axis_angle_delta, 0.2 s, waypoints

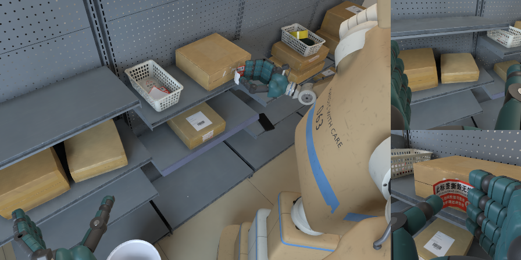R 239 -564 431, 95 -30 1, -30 -95 9, 38, tips 0 -34 178, 43 29 182, 14 29 182, -14 29 182, -43 29 182. L 676 197 536, 43 -90 -12, -90 -43 3, 156, tips 0 97 180, 43 -93 183, 14 -93 183, -14 -93 183, -43 -93 183. Camera 345 425 1174, 8 -65 -76, -99 -14 2

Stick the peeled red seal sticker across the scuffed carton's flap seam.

right position: -0.1 0.0 -0.8; rotation: 0.85 0.51 -0.13 2.5; gripper: 3.9; thumb: 0.0 0.0 0.0; index: 0.0 0.1 0.0; middle: 0.0 0.1 0.0; ring: 0.0 0.1 0.0; little: 0.0 0.1 0.0
left position: 0.0 0.0 0.0; rotation: -0.56 -0.71 -0.42 0.1
